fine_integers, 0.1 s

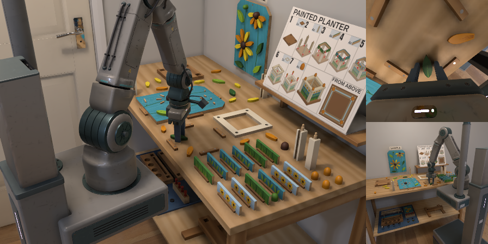R 392 140 13, 1 1 -100, -80 -60 -1, 38. Base. Camera -302 -877 739, 50 72 -48, 82 -57 -1
39199,14026,1345,-28061,13938,-66,3759,0,0,0

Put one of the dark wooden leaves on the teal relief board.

39200,14034,1335,-28123,13816,-65,0,0,0,0
